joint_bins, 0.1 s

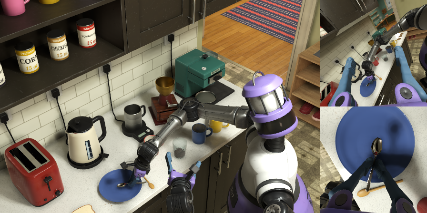R joints 79 29 -88 87 61 -71 -124, 611 -134 31, 40 5 -91, 11 -99 0, 4. L joints 52 32 -17 120 -64 67 -38, 381 78 397, -7 -100 -7, -95 8 -29, 100. Torso joints 282. Camera 407 1140 1488, 4 -78 -62, -100 -4 -2

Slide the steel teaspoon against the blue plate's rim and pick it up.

128 127 128 131 125 124 140 52 128 128 128 128 128 128 128 255 128
